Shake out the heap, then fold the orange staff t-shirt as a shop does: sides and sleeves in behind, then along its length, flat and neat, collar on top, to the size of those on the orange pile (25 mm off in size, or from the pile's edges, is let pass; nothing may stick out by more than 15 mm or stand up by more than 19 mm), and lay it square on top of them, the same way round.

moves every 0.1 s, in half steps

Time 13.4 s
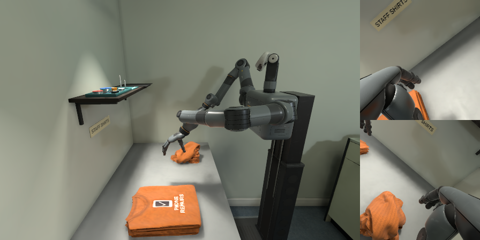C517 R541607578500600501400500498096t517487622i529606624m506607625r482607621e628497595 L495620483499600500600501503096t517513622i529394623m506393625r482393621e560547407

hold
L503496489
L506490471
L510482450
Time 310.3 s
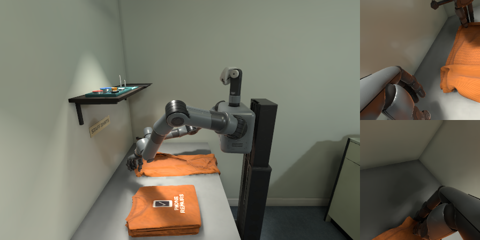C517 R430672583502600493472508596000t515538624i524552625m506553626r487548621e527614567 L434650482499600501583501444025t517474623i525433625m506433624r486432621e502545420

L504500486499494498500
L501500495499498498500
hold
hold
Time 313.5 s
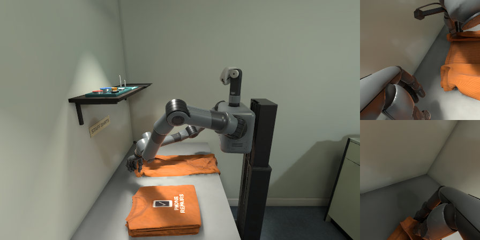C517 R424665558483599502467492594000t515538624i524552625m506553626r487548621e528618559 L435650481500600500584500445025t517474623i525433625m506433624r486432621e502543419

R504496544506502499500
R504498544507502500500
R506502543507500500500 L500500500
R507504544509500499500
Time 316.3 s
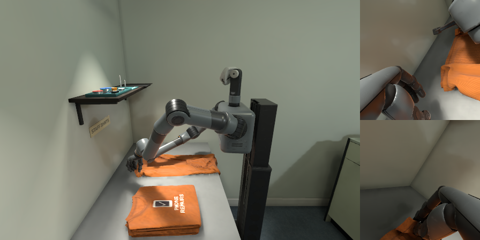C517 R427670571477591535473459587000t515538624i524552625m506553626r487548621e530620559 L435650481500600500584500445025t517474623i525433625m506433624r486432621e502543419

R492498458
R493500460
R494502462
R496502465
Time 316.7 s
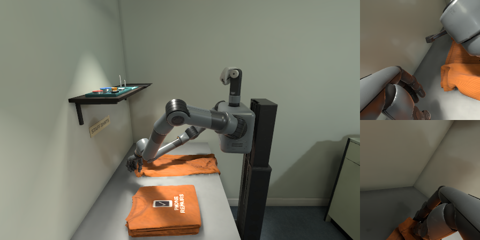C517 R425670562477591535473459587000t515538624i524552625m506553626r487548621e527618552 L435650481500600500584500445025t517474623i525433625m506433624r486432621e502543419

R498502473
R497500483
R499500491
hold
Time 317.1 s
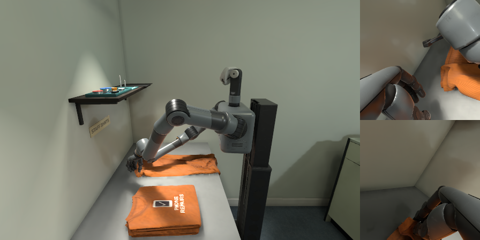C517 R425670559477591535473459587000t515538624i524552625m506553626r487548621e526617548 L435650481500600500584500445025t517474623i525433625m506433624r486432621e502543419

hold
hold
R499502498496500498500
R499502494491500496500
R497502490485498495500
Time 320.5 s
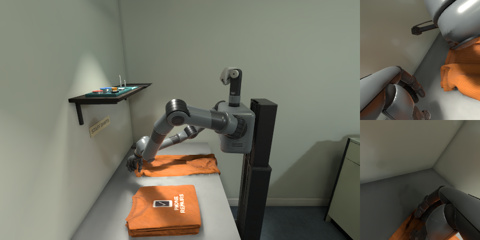C517 R424672548489599500466497594025t517526624i525567624m506568624r486567621e525615549 L435650481500600500584500445025t517474623i525433625m506433624r486432621e502543419

R501502478
R501502478
R500502479
R500502484
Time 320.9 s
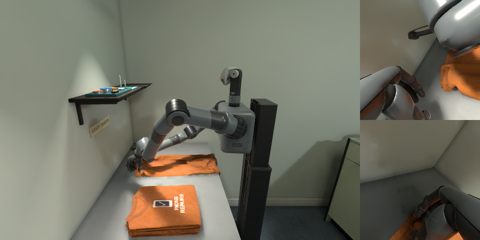C517 R424672544489599500466497594025t517526624i525567624m506568624r486567621e524615546 L435650481500600500584500445025t517474623i525433625m506433624r486432621e502543419

R501502490
R500500496
hold
hold
hold
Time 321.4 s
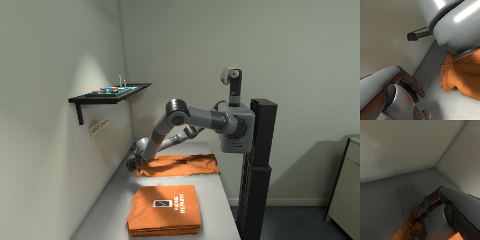C517 R424673543489599500466497594025t517526624i525567624m506568624r486567621e524614545 L435650481500600500584500445025t517474623i525433625m506433624r486432621e502543419

R501478497
R501458495
R502450496501496497500
R502452503501488497500
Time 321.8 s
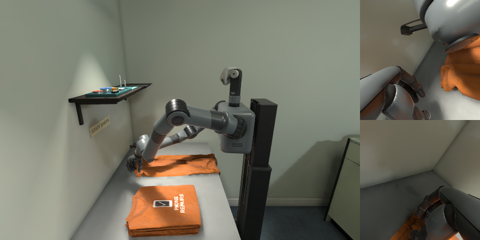C517 R424666542490599500465497594025t517526624i525567624m506568624r486567621e524614547 L435650481500600500584500445025t517474623i525433625m506433624r486432621e502543419

R501458518501480497500
R505470532502474496500
R506476547503470498500
R510478557503470498500
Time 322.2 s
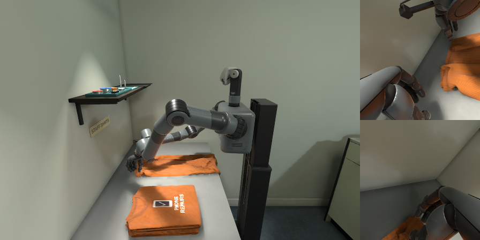C517 R425658548492600500448496585025t517526624i525567624m506568624r486567621e527618557 L435650481500600500584500445025t517474623i525433625m506433624r486432621e502543419

R510482561502470496500e525508567
R509486559502470496500
R508486558502470496500
R509488555501470497500
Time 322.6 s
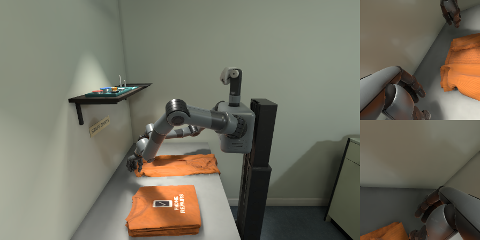C517 R427655561495600500430496571025t517526624i525567624m506568624r486567621e533619571 L435650481500600500584500445025t517474623i525433625m506433624r486432621e502543419

R509488552501470497500
R508488551501470497500
R507490549501470497500
R507490549501472497500
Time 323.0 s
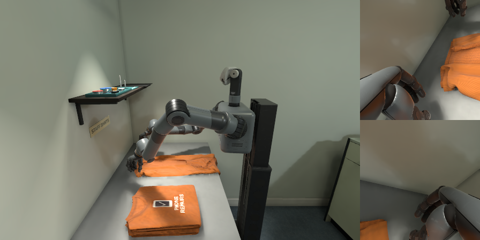C517 R429652572497600500415498553025t517526624i525567624m506568624r486567621e538619581 L435650481500600500584500445025t517474623i525433625m506433624r486432621e502543419

R508492551501472497500
R508492551501470497500
R508494546501472497500
R508496542499476498500e515484533
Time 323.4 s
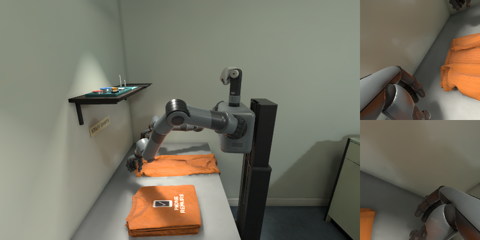C517 R431651583500600500406500533025t517526624i525567624m506568624r486567621e542616588 L435650481500600500584500445025t517474623i525433625m506433624r486432621e502543419

R505498532500482500500e511486526
R504498523500488500500
R503500512500494500500
R499500503500498500500
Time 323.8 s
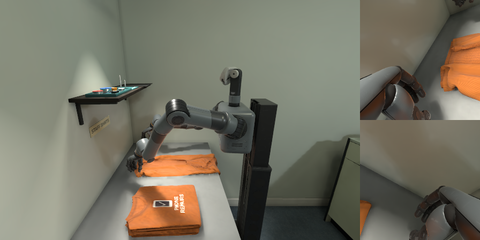C517 R431650588500600500403500524025t517526624i525567624m506568624r486567621e544614592 L435650481500600500584500445025t517474623i525433625m506433624r486432621e502543419

R500500500
hold
R503500498t500504499i500498500m500498500r500497500
R513502490500506500500t500506499i500496500m500496500r500495500
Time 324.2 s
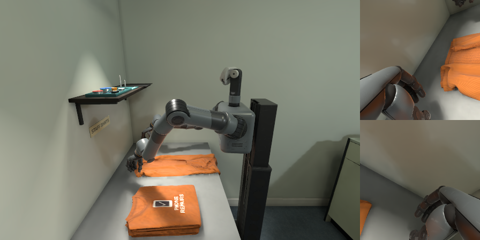C517 R432650588500600500403500523024t517527624i525567624m506567624r486567621e544614592 L435650481500600500584500445025t517474623i525433625m506433624r486432621e502543419

R526504481500514500500t500505500r500494500
R539508468500520500500i500496500m500496500r501494500
R547512461500524500500t500503500i500496500m500496500r501494500
R552516458500526500500t500504500i500496500m500496500r501494500
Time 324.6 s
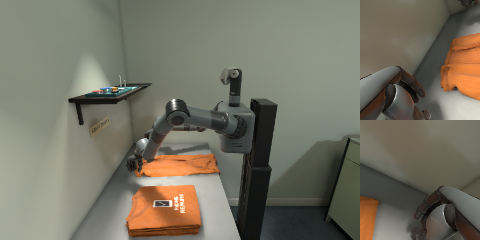C517 R439652582500600500407500537014t517532624i525562625m506562624r486559621e549619592 L435650481500600500584500445025t517474623i525433625m506433624r486432621e502543419

R550516459499528498500t500504500i500496500m500496500r501494500
R549518458501528497500t500504500i500495500m500496500r501494500
R547518457502526499500t500504500i500495500m500496500
R548520456500526500500t500504500i500495500m500496500
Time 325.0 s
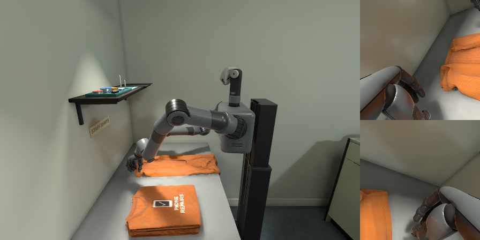C517 R450656573500600500417500555004t517537624i524557625m506557624r487552621e555626588 L435650481500600500584500445025t517474623i525433625m506433624r486432621e502543419

R549522458499526498500t500504500i500495500m500496500
R554522453499528498500t500504500i500496500m500496500e516524477
R554522450501528497500t500502499i500498499m500499500
R547526454501526497500t501511497i499494498m500497499
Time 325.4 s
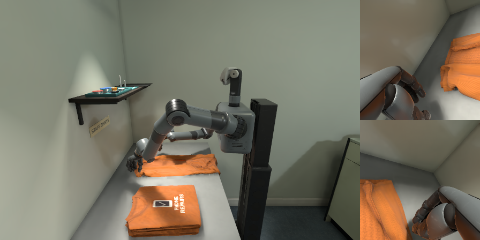C517 R462660563500600500430500571000t517540624i524553625m506553624r487551621e559632582 L435650481500600500584500445025t517474623i525433625m506433624r486432621e502543419

R536532463499524498500t502520492i499488495m500495498
R522538478500518500500t502521491i499487495m500494497
R508542493500510500500t502512496i499491497m500497499
R502540499t501503499i500496499m500499500
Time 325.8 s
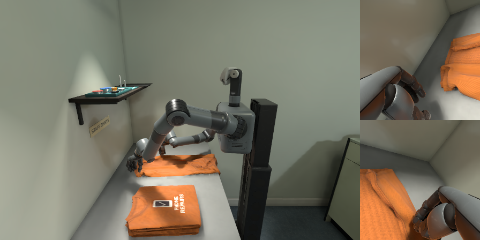C517 R467668557500600500440500580000t516544622i524553625m506552624r487551621e562636577 L435650481500600500584500445025t517474623i525433625m506433624r486432621e502543419

R500532500t501500500i500498499m500501500
R500518500t501505498i500495498m500499500r500496500
R500506500t502516493i499489495m500496498
Rt504526488i499483493m500493497
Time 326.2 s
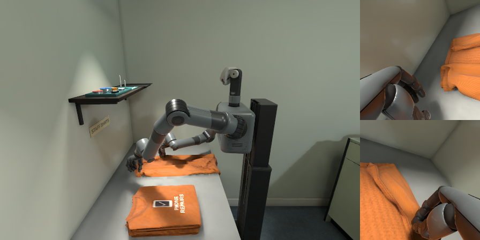C517 R467673558500600500440500580000t516543623i524552625m506552624r487549622e563636576 L435650481500600500584500445025t517474623i525433625m506433624r486432621e502543419

hold
hold
R501500497t505522489
R500500493
